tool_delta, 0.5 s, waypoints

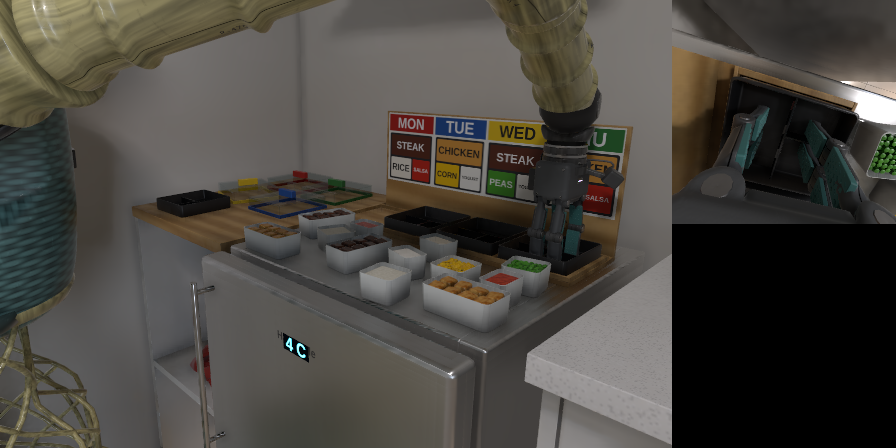R 355 285 843, 0 100 0, -74 0 -68, 50. Base. Camera 315, 0 27 96, 100 1 0

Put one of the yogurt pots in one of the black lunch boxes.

R471543442500500499500 B500500500
